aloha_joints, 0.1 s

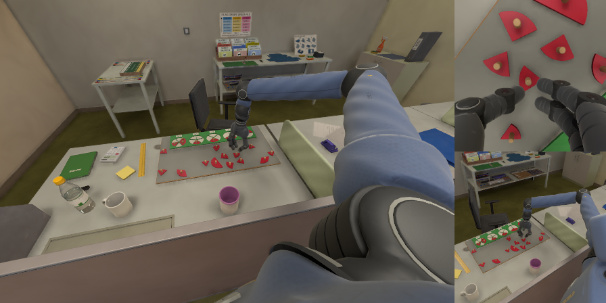R joints 97 65 -110 99 -72 0 106, 733 -531 68, 7 3 -100, 95 29 8, 15, tips 0 -20 176, 15 19 178, -15 18 178. Torso joints 659. Base. Head -34 42. Camera 124 -55 731, 62 -41 -67, -55 -83 0
[1.688, 1.134, -1.917, 1.720, -1.252, -0.008, 1.856, 0.10, 0.000, -0.020, 0.176, 0.015, 0.019, 0.178, -0.015, 0.018, 0.178, 0.659, 0.000, 0.000, 0.000, -0.586, 0.728]

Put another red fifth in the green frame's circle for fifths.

[1.720, 1.133, -1.940, 1.729, -1.260, 0.002, 1.871, 0.10, 0.000, -0.020, 0.177, 0.015, 0.018, 0.178, -0.015, 0.018, 0.178, 0.647, 0.000, 0.000, -0.001, -0.583, 0.727]
